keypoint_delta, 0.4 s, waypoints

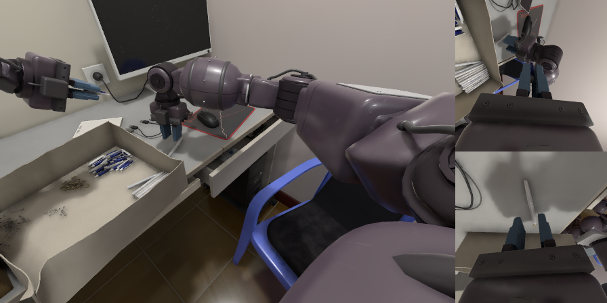R -175 386 514, -4 99 -13, 95 0 -30, 26. L -309 203 432, 54 53 66, 32 -85 42, 8. Camera 443, 0 67 75, 100 0 0

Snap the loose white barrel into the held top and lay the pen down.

R501523499500501500500501500 L500499500498507497503494503
